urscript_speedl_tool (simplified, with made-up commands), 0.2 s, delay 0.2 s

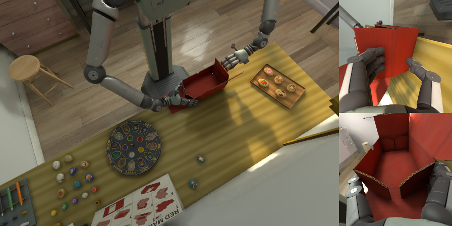R 89 936 476, 86 20 48, 48 3 -88, 126, tips 0 -85 140, 23 79 142, 0 80 143, -23 81 142. L 307 887 602, -77 50 -41, 43 87 24, 49, tips 0 35 145, 23 -32 146, 0 -32 146, -23 -32 146. Base. Camera 976, -3 94 34, 100 4 0

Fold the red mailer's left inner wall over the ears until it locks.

right: speedl(in_tool([0.000, 0.000, 0.000, 0.00, 0.00, 0.00]), a=5)
right: rq_move(0)
right: set_thumb([0.000, -0.011, -0.001])
right: set_index([0.000, 0.000, 0.000])
right: set_middle([0.000, 0.000, 0.000])
right: set_ring([0.000, 0.012, 0.000])
left: speedl(in_tool([0.000, -0.022, 0.060, -1.01, 0.01, 0.03]), a=5)
left: rq_move(155)
left: set_thumb([0.000, 0.000, 0.000])
left: set_index([0.000, 0.000, 0.000])
left: set_middle([0.000, 0.000, 0.000])
left: set_ring([0.000, 0.000, 0.000])
set_base([0.000, 0.000, 0.00])
